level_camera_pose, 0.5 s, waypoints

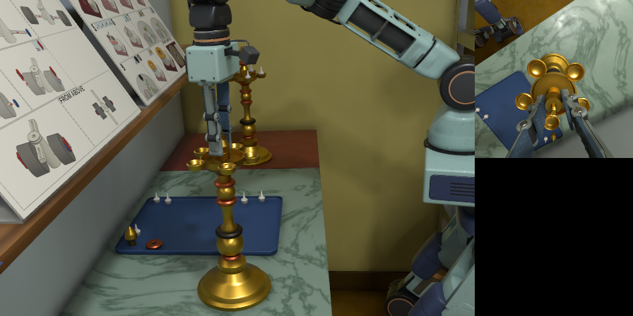R -54 301 886, -1 100 0, -39 0 -92, 28. Base. Camera 630, -3 36 93, 100 7 0
R486575471499600500461500408028 B500500500

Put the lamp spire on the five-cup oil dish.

R487575471499600500400499490002
